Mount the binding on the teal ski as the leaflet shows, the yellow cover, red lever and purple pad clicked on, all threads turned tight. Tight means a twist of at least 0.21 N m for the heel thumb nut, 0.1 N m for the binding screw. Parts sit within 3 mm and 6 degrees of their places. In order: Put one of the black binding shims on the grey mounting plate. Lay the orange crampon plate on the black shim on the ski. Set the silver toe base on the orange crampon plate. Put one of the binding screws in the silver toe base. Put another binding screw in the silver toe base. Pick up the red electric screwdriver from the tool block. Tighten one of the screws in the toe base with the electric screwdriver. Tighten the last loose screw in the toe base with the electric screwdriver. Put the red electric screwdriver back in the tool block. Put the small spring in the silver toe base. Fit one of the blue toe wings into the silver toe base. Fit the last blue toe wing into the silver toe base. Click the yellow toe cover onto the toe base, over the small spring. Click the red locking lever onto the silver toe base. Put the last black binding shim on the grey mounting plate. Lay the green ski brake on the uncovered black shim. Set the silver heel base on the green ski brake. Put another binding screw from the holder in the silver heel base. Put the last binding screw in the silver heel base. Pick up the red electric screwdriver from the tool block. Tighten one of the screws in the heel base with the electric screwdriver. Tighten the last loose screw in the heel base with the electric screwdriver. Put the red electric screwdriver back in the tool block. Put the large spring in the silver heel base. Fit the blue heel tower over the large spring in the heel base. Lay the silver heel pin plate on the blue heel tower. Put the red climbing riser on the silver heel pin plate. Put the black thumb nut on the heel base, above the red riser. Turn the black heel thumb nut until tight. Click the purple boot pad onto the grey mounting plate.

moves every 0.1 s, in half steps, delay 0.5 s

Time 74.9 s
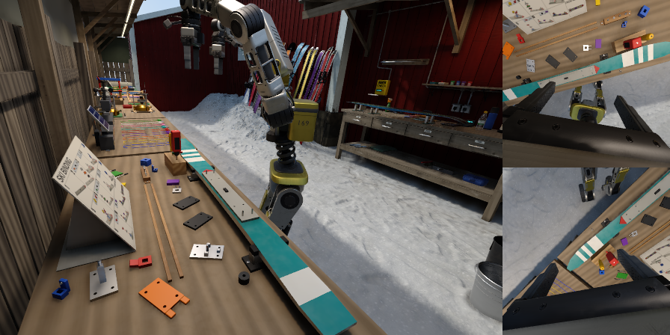C521 R459502580500600500494500400110e513473622 L443498500500600500506500600110e494465454

L508562467500468500500e492524437
L511584456500454500500e486538421
L512596450500442500500e481554412
L511602446500436500500e485558413
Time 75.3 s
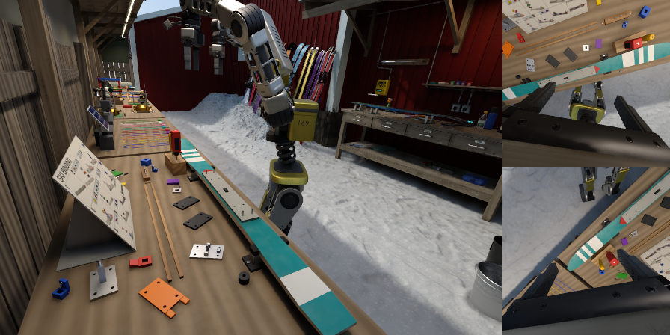C521 R460502580500600500494500400110e513473622 L443499500500600500504500600110e494465453

L513604448502432500500e492558422
L514602450500430500500e497558430
L514602450500430500500e498560436
L512600450500430500500e503558443
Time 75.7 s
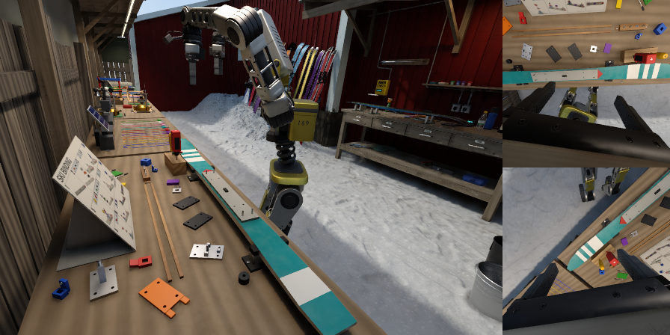C521 R460502580500600500494500400110e513474622 L445514492500600500476500597110e492470440

L512598450500430500500e507560447
L514598450500428500500e508564451
L514598450500428500500e508574451
L512598450500428498500e510582452
